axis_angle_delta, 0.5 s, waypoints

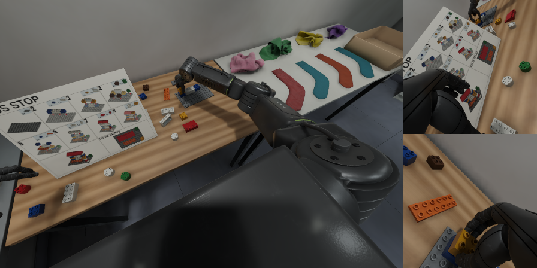R 686 -190 46, 1 3 -100, 100 8 1, 26, tips 12 20 104, 19 59 105, 5 59 105, -8 36 47, -18 35 43. L 358 373 191, 0 -1 -100, -76 64 0, 81, tips 13 10 103, 18 -89 104, 3 -90 105, -11 -90 102, -24 -88 86. Base. Camera 111 -28 560, 45 -23 -86, -45 -90 0

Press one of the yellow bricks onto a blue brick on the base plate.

right position: 0.0 0.1 -0.8; rotation: -0.25 0.92 -0.31 0.3; gripper: 1.1; thumb: 0.2 1.7 -0.5; index: -0.1 -0.9 -0.3; middle: 0.0 -0.8 -0.2; ring: 0.0 0.0 0.0; little: 0.0 0.0 0.0
left position: 0.1 0.0 0.0; rotation: 0.68 0.73 -0.01 0.1
base: 0.0 0.0 0.0
